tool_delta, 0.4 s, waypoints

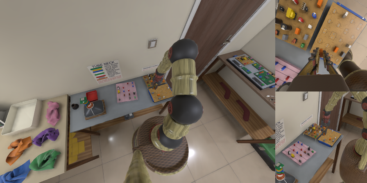R 197 890 541, -1 100 0, 74 1 -68, 12. Camera 998, 0 88 48, 100 0 0

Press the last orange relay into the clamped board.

R573636499499500539488
